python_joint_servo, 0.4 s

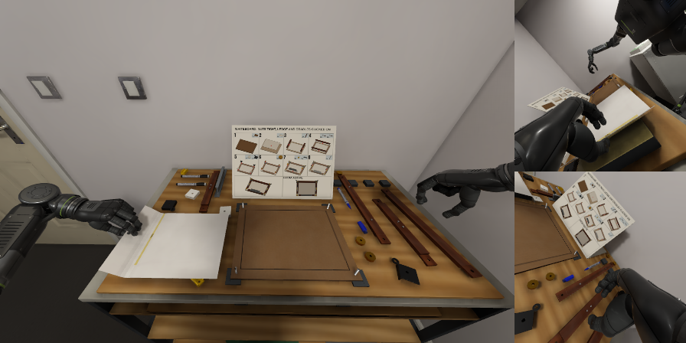R joints 63 87 -41 94 102 -71 -21, 453 -478 186, 0 0 -100, 90 44 0, 40, tips 15 19 125, 24 74 126, 6 74 125, -10 40 66, -22 39 60. L joints 42 55 -16 66 122 -104 -85, 444 379 84, 0 -49 -87, 1 87 -49, 22, tips 14 -28 124, 24 -66 125, 6 -66 125, -10 -40 66, -22 -39 60. Torso joints 228. Base. Head 0 30. Camera 134 2 531, 81 0 -59, 0 -100 0
right.servo_j([1.092, 1.517, -0.717, 1.637, 1.780, -1.234, -0.360])
right.gripper.move(0.040)
right.move_thumb(0.015, 0.019, 0.125)
right.move_index(0.024, 0.074, 0.126)
right.move_middle(0.006, 0.074, 0.125)
right.move_ring(-0.010, 0.040, 0.066)
right.move_little(-0.022, 0.039, 0.060)
left.servo_j([0.740, 0.967, -0.274, 1.152, 2.135, -1.823, -1.492])
left.gripper.move(0.022)
left.move_thumb(0.014, -0.028, 0.124)
left.move_index(0.024, -0.066, 0.125)
left.move_middle(0.006, -0.066, 0.125)
left.move_ring(-0.010, -0.040, 0.066)
left.move_little(-0.022, -0.039, 0.060)
torso.move(0.228)
base.move(0.000, 0.000, 0.000)
head.move(-0.002, 0.523)

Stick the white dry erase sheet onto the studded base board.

right.servo_j([1.092, 1.516, -0.716, 1.636, 1.780, -1.235, -0.360])
right.move_little(-0.021, 0.040, 0.060)
left.servo_j([0.728, 0.959, -0.274, 1.166, 2.139, -1.811, -1.488])
left.gripper.move(0.020)
left.move_thumb(0.015, -0.024, 0.124)
left.move_index(0.024, -0.060, 0.125)
left.move_middle(0.006, -0.058, 0.125)
left.move_ring(-0.010, -0.040, 0.067)
left.move_little(-0.021, -0.039, 0.061)
base.move(0.000, 0.000, -0.001)
head.move(-0.003, 0.522)
